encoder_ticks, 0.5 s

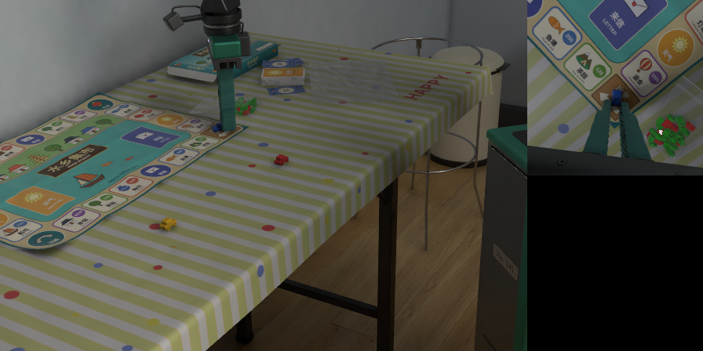R joints -62 49 8 77 11 53 -28, 562 594 17, 0 0 -100, 100 -6 0, 14. Camera -877 813 611, 88 -17 -44, -21 -98 -4
1344,2603,2136,2926,2172,2656,1726,14

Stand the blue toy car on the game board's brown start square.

1344,2601,2136,2927,2172,2656,1726,40
